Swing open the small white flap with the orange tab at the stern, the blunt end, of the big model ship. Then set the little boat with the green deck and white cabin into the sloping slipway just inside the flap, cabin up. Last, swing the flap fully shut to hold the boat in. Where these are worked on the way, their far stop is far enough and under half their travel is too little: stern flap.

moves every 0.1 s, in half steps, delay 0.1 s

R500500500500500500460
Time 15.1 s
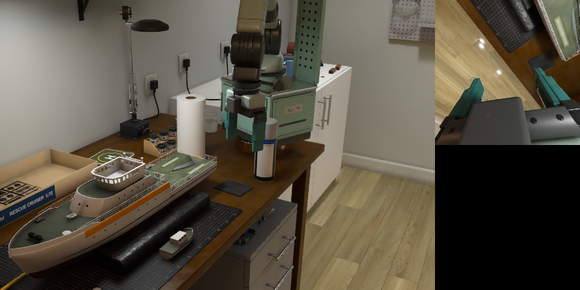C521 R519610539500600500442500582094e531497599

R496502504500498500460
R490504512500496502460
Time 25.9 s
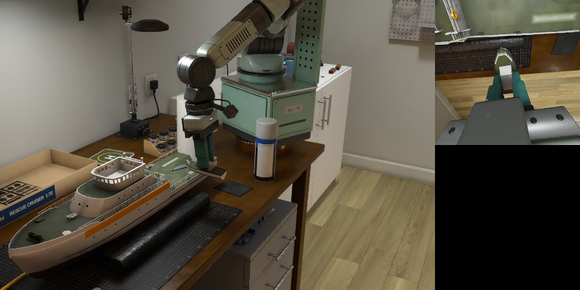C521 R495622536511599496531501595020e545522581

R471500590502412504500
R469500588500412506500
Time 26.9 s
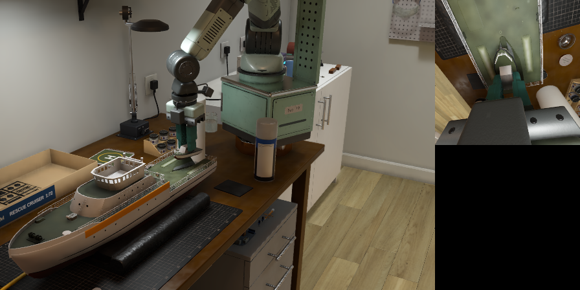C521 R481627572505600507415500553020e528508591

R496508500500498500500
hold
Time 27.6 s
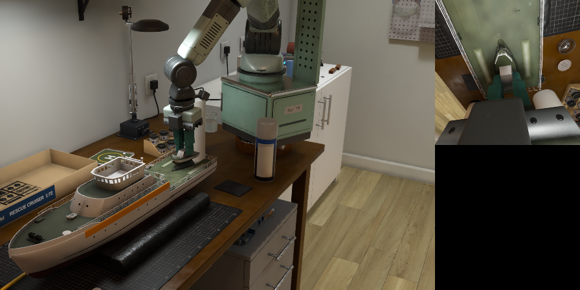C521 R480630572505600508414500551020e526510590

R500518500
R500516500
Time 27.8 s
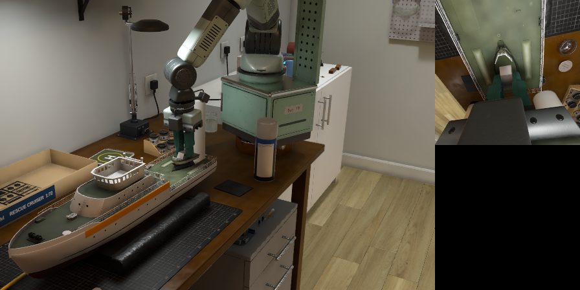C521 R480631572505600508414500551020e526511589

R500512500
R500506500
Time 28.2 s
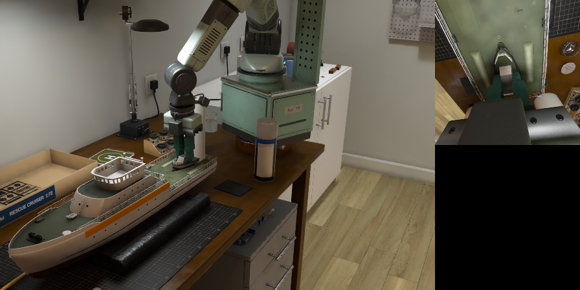C521 R480634572505600508414500551020e525512588

hold
hold
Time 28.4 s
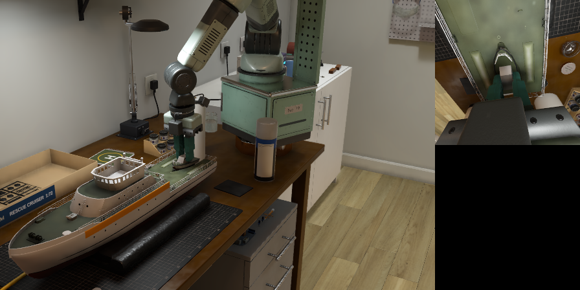C521 R480634572505600508414500551026e525512588

hold
hold
R500494502
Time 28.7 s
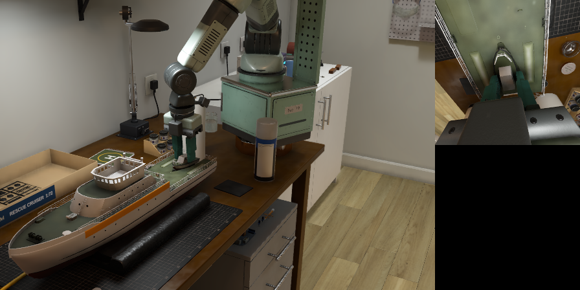C521 R480634572505600508414500551031e525512588

R502486504
R506478510498500500500
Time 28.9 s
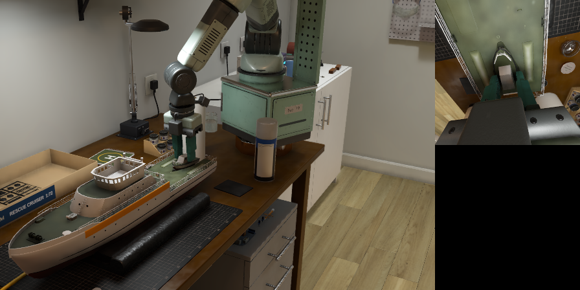C521 R480633572505600508414500551031e525512588

R512474520496500502500
R524482538488500508500
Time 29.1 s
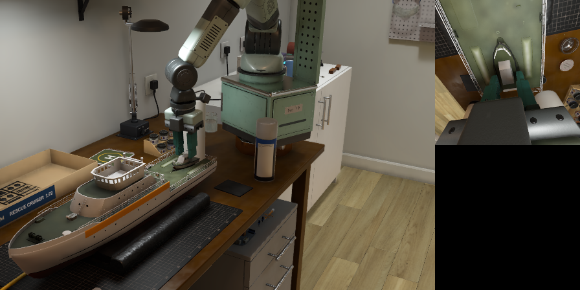C521 R481631574505600507414500551031e525510590

R533494554484500510500e493444550
R531502554484500510500e479454548
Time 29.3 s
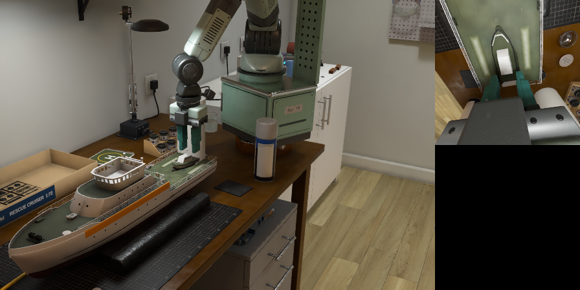C521 R484629579501600502414500551031e526504594

R527504546486500508500
R523506540488500506500
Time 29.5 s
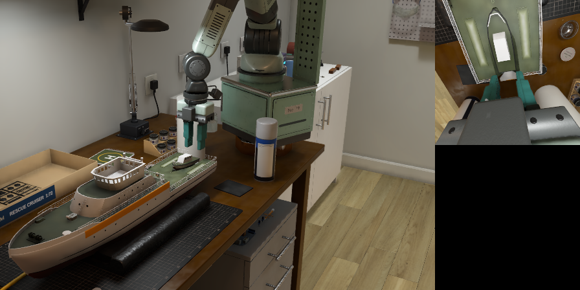C521 R487630584498600496414500551031e524499599

R522508538490500506500
R518512532494500504500
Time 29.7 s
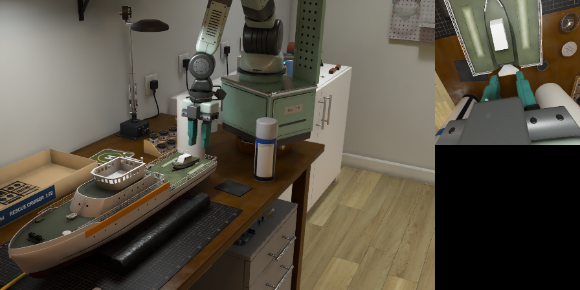C521 R490631588495600491414500551031e518496605

R512510520496500504500
R510508514496500502500
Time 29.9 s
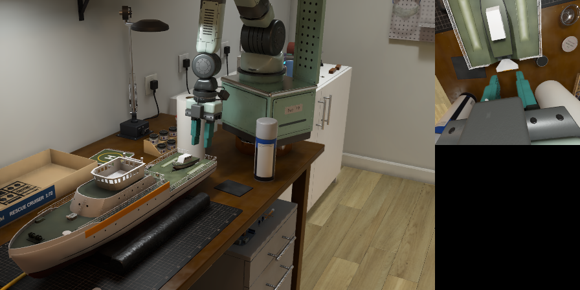C521 R491632592494599490414500551031e507494612

R508506510494500502500e425516551
R508508510494500502500e437518539
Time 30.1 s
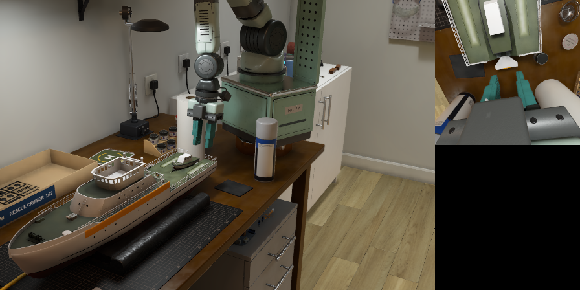C521 R492632593493599488414500551031e497495619

R506510510494500502500
R508514512496500502500
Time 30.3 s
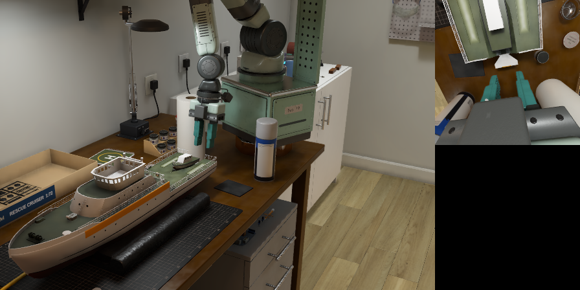C521 R493633594492599486414500551031e490497623

R508530512494500504500
R506546510494500504500
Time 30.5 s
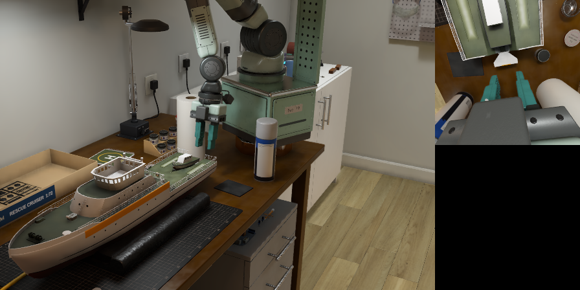C521 R494635596490598484414500551031e485499626

R504542506494500502500
R504530504496500502500
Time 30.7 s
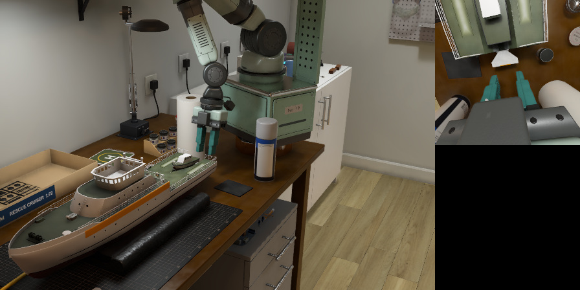C521 R494641597489598482414500551031e478506627

R502514500
R500504500
